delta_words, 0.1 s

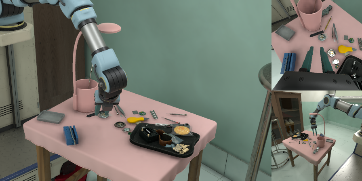R -91 760 1315, -19 81 56, 97 7 22, 24. Camera 825, 2 45 89, 100 -4 0

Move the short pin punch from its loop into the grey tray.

R right 43 down 4 away 14 cw 4 tipright 1
